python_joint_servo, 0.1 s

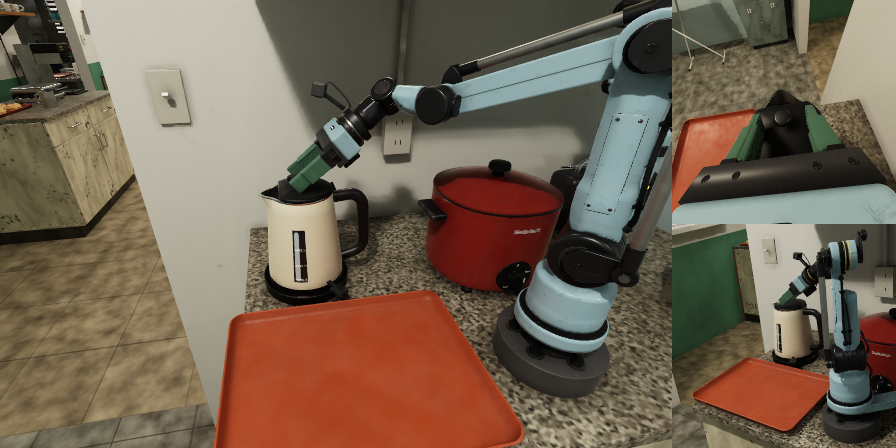R joints 8 3 110 44 63 115, 461 66 239, 55 55 -63, 71 -70 0, 58. Camera 56 517 478, 50 -71 -49, -82 -57 -1
arm.servo_j([0.147, 0.051, 1.918, 0.776, 1.092, 2.005])
arm.gripper.move(0.058)

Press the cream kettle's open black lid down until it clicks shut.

arm.servo_j([0.190, -0.010, 1.856, 0.757, 1.139, 1.990])
